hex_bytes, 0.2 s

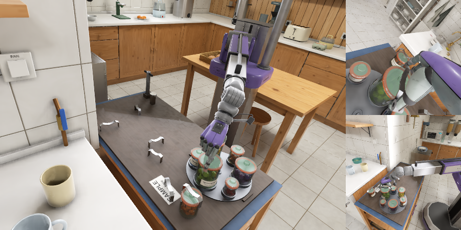R 199 531 567, -5 100 -6, -51 -8 -86, 60, tips 11 -7 122, 17 102 119, 7 33 70, -8 29 64, -17 31 56. Base. Camera 674, 6 54 84, 99 -11 0

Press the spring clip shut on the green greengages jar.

8008008008008008008BE7C560A7E480A9DD7AF800800800800800800800800800800800800
